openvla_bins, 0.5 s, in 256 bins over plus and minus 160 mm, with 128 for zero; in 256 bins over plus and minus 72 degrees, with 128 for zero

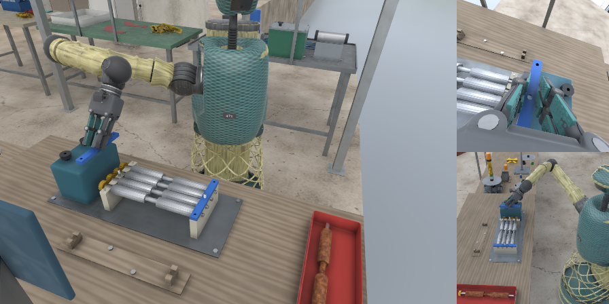R -403 -32 880, -26 96 -8, -94 -23 25, 21. Base. Camera 703, 4 -81 -58

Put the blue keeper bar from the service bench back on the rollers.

162 172 144 128 128 128 0 128 128 128
